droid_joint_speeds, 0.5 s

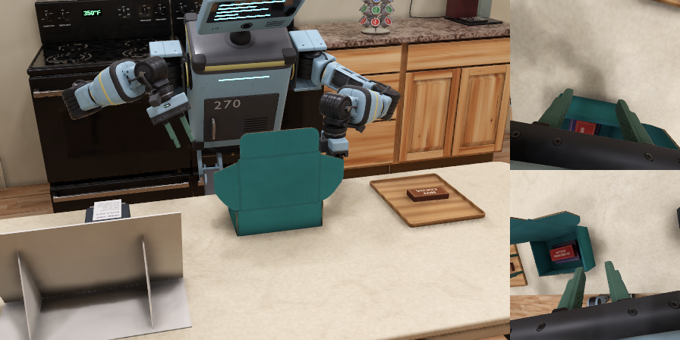R joints 112 57 -60 112 93 -88 57, 520 -236 998, 26 33 -91, 0 -94 -35, 31. L joints 103 34 -66 94 75 -104 144, 554 190 862, 1 0 -100, 100 -1 1, 65. Torso joints 349. Base. Camera 2013 -328 1559, -90 17 -40, 20 98 -3

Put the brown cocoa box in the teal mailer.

[0.00, 0.00, 0.00, 0.00, 0.00, 0.00, 0.00, 0.72, -0.10, 0.58, 0.09, -0.02, 0.05, 0.12, -0.62, 0.41, 0.001, 0.000, 0.000, 0.000]
